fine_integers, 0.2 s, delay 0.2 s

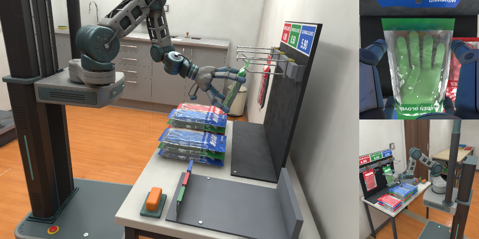R 649 13 222, 94 -9 -31, 29 68 67, 160, tips 0 -90 156, 89 0 157, 0 91 156, -89 0 157. Base. Camera 525 -979 489, -8 92 -38, 99 11 7
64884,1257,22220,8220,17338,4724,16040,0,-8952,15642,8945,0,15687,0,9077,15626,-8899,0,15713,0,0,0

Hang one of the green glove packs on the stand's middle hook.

71408,573,21852,7760,16315,4993,14645,0,-8320,15830,8118,-300,15864,-100,8190,15855,-7840,-300,16005,0,0,-1
